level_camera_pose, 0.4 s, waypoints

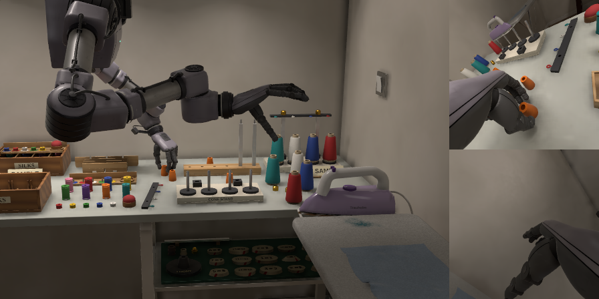R 155 285 1344, 82 57 -10, 58 -81 10, 96, tips 15 -12 123, 26 105 124, 5 106 125, -16 106 122, -40 102 103. L -236 670 2182, 0 100 0, -78 0 63, 35, tips 15 -22 124, 23 -72 125, 5 -72 125, -11 -40 66, -27 -38 59. Base. Camera 704, 0 26 96, 100 -1 0
R539571586582557490558419510096t500500500i500500500m500500500r500500500l500500500 L441668796500600500422500563035t500500500i500500500m500500500r500500500l500500500 B500500500

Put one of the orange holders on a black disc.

L441669795500600500422500563023t500494500i500508500m500507500l500501500
